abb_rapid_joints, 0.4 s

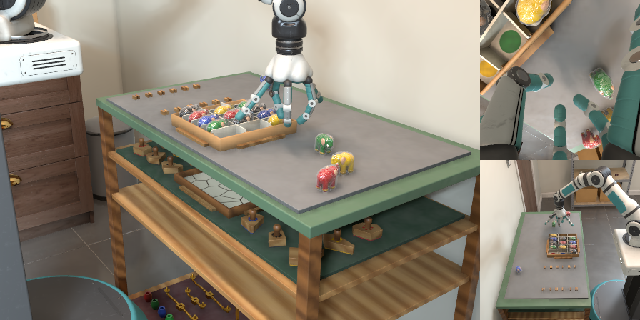R joints 41 46 85 0 48 55, 529 -400 90, 1 -1 -100, -10 -100 1, 42, tips 0 -29 146, 113 -37 129, 17 23 146, -17 23 147, -109 -36 133. Torso joints 679. Base. Camera -307 -1413 522, 53 76 -38, 82 -57 0
MoveAbsJ [40.6,46.4,85.1,0.3,47.5,54.8], vmax, fine, tool0;
g_MoveTo 41.6;
Set_thumb [0.0,-29.0,146.3];
Set_index [113.2,-36.6,128.7];
Set_middle [16.6,23.4,146.3];
Set_ring [-16.8,23.3,146.7];
Set_little [-109.1,-35.5,132.6];
Set_torso [678.9];
Set_base [0.0,0.0,0.0];

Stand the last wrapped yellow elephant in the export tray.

MoveAbsJ [46.4,58.9,61.8,0.0,57.4,47.5], vmax, fine, tool0;
g_MoveTo 41.5;
Set_thumb [0.0,-29.1,146.3];
Set_index [112.7,-36.6,129.1];
Set_middle [16.2,23.0,146.3];
Set_ring [-16.4,22.9,146.7];
Set_little [-111.9,-36.5,129.7];
Set_base [0.0,-0.1,0.0];
